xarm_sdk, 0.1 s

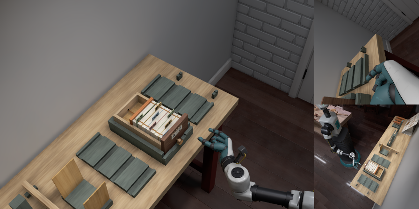R 467 -436 929, 95 -31 0, -29 -89 -36, 42, tips 15 8 125, 15 85 126, 6 43 74, -10 40 66, -21 39 60. Base. Camera 305 369 2123, 26 -58 -78, -94 -34 -6
arm.set_servo_cartesian([467.4, -436.1, 928.7, -89.5, -69.2, -108.3])
arm.set_gripper_position(369)
arm.move_thumb(15.2, 7.5, 124.5)
arm.move_index(15.0, 85.0, 125.5)
arm.move_middle(6.4, 43.4, 74.1)
arm.move_ring(-9.7, 40.1, 65.9)
arm.move_little(-21.2, 39.4, 59.7)
base.move(0.0, 0.0, 0.0)

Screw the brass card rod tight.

finish()
